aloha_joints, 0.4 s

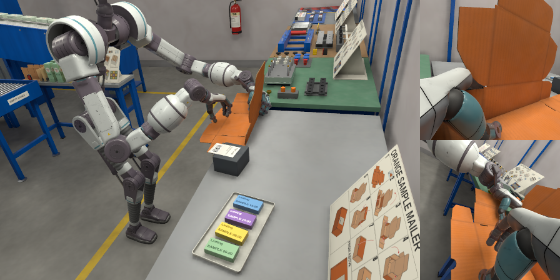R joints 37 11 -32 116 33 -78 -16, 577 96 850, 8 13 -99, 52 84 15, 49, tips 22 23 153, 30 93 155, 6 92 154. L joints 43 45 -31 85 108 -38 -19, 740 223 823, 1 -74 -67, -94 23 -27, 33, tips 28 -34 151, 30 -87 154, 6 -87 154. Torso joints 491. Base. Camera 1089 -1249 1565, -34 79 -51, 93 34 -10
[0.749, 0.784, -0.534, 1.492, 1.882, -0.657, -0.324, 0.27, 0.028, -0.034, 0.151, 0.030, -0.087, 0.154, 0.006, -0.087, 0.154, 0.640, 0.192, -0.556, 2.020, 0.578, -1.354, -0.271, 0.41, 0.022, 0.023, 0.153, 0.030, 0.093, 0.155, 0.006, 0.092, 0.154, 0.491, 0.000, 0.000, 0.000]

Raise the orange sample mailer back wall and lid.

[0.677, 0.718, -0.439, 1.466, 1.976, -0.658, -0.507, 0.35, 0.021, -0.025, 0.153, 0.030, -0.086, 0.154, 0.006, -0.088, 0.154, 0.385, 0.301, -0.544, 2.161, 0.741, -1.048, -0.479, 0.38, 0.022, 0.024, 0.153, 0.030, 0.088, 0.154, 0.006, 0.091, 0.154, 0.491, 0.000, 0.000, 0.000]
